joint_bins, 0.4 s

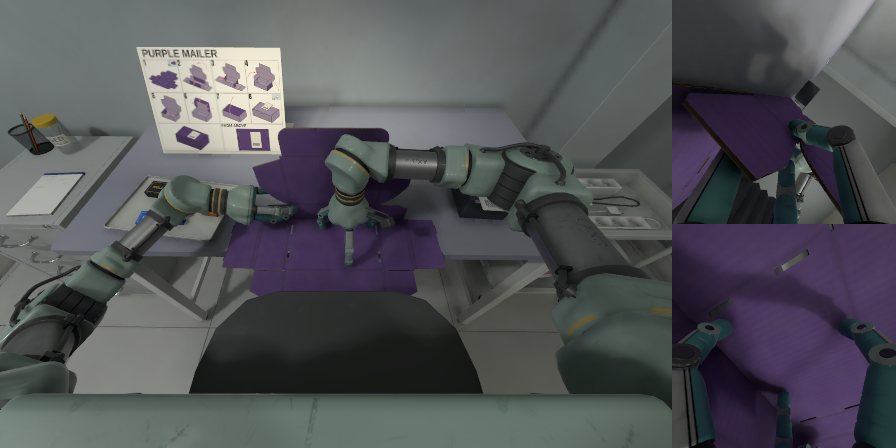R joints 78 18 -90 102 -137 108 109, 450 -26 765, 1 0 -100, -52 86 0, 126, tips 0 -71 146, 63 36 145, -60 34 145. L joints 34 43 -38 95 -85 67 -18, 502 114 806, 14 -93 -34, 92 0 38, 1, tips 0 15 146, 5 -1 144, -6 1 145. Torso joints 260. Base. Head 0 53. Camera 98 2 1287, 60 0 -80, 0 -100 0

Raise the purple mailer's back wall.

139 157 134 168 135 140 133 161 128 132 128 120 123 128 137 123 128 124 129 130 132 127 122 123 0 128 128 128 128 128 128 128 128 128 128 128 128 128 128 128
